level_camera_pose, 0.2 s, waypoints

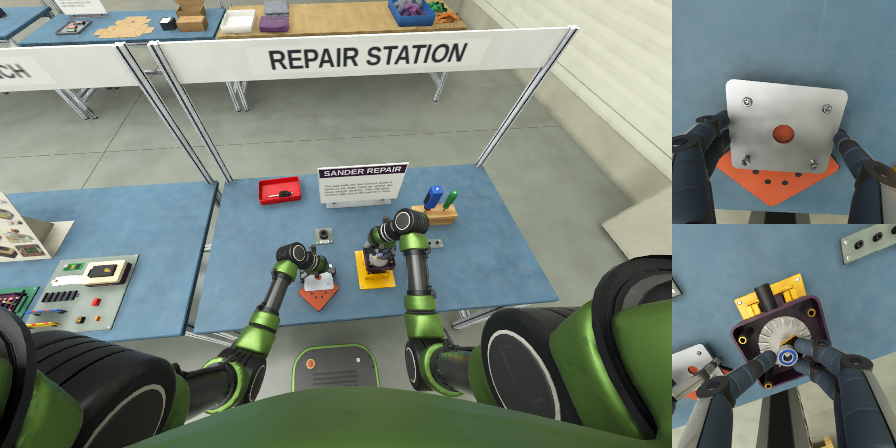R 156 791 366, 7 100 0, 98 -7 -18, 18, tips 0 -17 145, 12 20 146, -12 16 146. L -70 923 325, 1 100 0, 100 -1 9, 108, tips 0 62 146, 12 -63 147, -12 -63 148. Base. Head -4 58. Camera 944, 0 85 53, 100 0 0
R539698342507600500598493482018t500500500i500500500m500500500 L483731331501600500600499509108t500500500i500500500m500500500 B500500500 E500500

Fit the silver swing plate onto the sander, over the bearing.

R539698342507600500598493482031t500493500i500506500m500508500 L483731331501600500600499509093t500471501i500525502m500523502
